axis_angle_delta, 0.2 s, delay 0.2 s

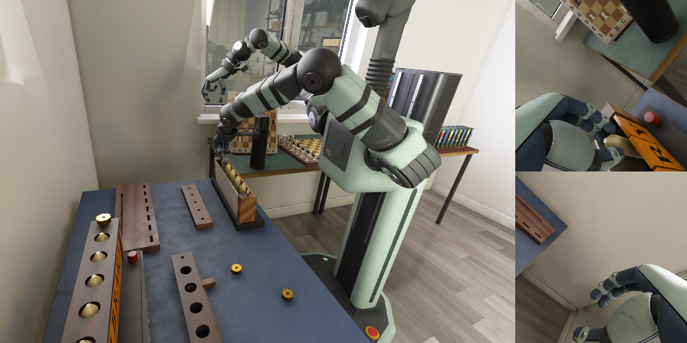R 473 -350 291, 0 0 -100, 100 1 0, 33, tips 13 16 105, 20 62 106, 6 62 105, -8 33 56. L 448 -168 117, 1 1 -100, -13 99 1, 14, tips 13 -26 105, 21 -52 105, 5 -52 106, -9 -36 47. Base. Camera 562 669 463, -25 -88 -41, -97 23 10

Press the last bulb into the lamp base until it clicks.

right position: 0.1 0.0 -0.1; rotation: 0.59 0.80 -0.11 0.1; gripper: 3.3; thumb: 0.0 0.0 0.0; index: 0.0 0.0 0.0; middle: 0.0 0.0 0.0; ring: 0.0 0.0 0.0
left position: 0.0 0.0 -0.2; rotation: 0.83 0.56 0.01 0.3; gripper: 3.2; thumb: 0.0 1.1 0.0; index: 0.0 -1.0 0.0; middle: 0.0 -1.0 0.0; ring: 0.1 0.2 0.5
base: 0.0 0.0 0.0
